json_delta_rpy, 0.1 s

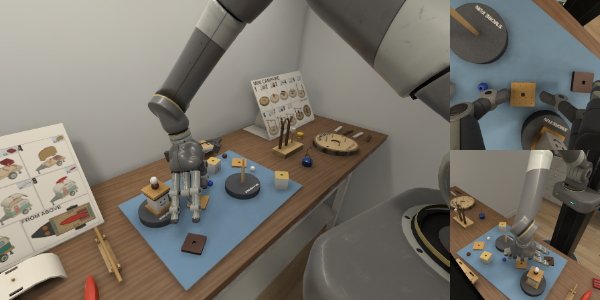R 550 154 852, -20 -17 -96, -79 62 5, 54, tips 0 -40 163, 30 125 157, 0 37 164, -30 125 157. Base. Camera 48 324 1297, 78 -39 -49, -45 -89 0

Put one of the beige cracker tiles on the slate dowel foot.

{"arm": {"position": {"x": 0.1, "y": 0.1, "z": -3.2}, "grip": 0.36}}
